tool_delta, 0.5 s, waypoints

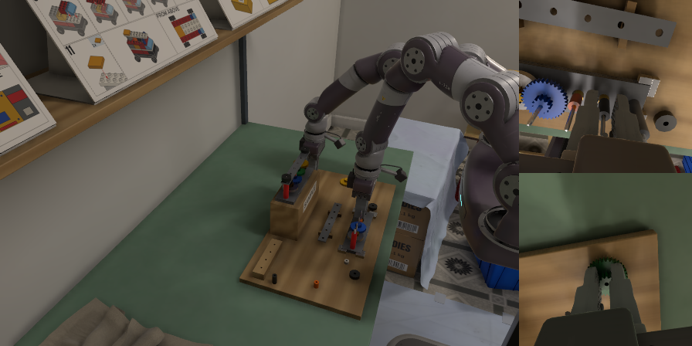R 170 754 1183, 0 100 0, 39 0 92, 13. L 279 733 940, 0 100 0, 39 0 92, 17. Base. Camera 789, 0 54 84, 100 1 0

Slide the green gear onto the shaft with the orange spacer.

R465475475500500500487 L502484454
